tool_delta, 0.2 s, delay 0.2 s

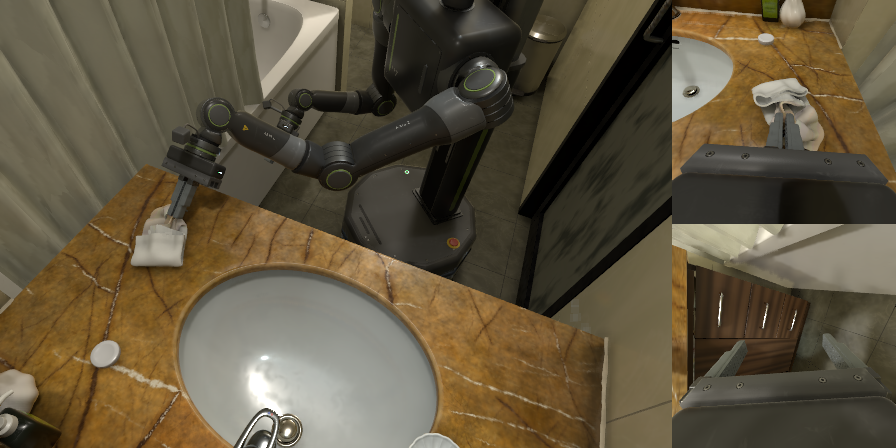R -170 958 932, -45 57 -69, -6 75 66, 110. L -293 679 506, -37 58 -72, -89 0 45, 4. Camera 1527, 3 81 58, 100 -4 0

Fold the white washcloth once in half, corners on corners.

R500500500500500500500 L456480462501498500501
